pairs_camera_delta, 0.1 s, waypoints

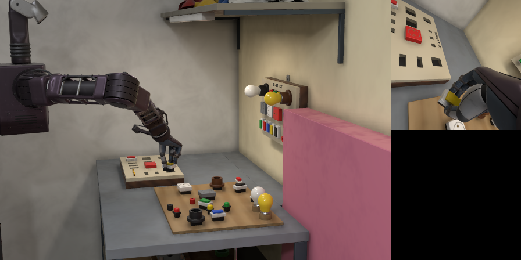R -91 118 1924, 2 98 18, 58 -15 80, 20, tips 12 22 104, 20 54 105, 6 54 105, -9 35 47, -18 35 43. Base. Camera 564, -2 -98 -18

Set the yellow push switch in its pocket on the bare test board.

position x=-42 y=-11 z=+63 rotation rx=-0.2 ry=-13.2 rz=-2.5 grip=-14 thumb thumb_x=+1 thumb_y=+11 thumb_z=-3 index index_x=-2 index_y=-5 index_z=-1 middle middle_x=+0 middle_y=-6 middle_z=-2 ring ring_x=+0 ring_y=-1 ring_z=+1 little little_x=+1 little_y=-1 little_z=+1 | base forward=+0 left=+0 turn_left=+0.0
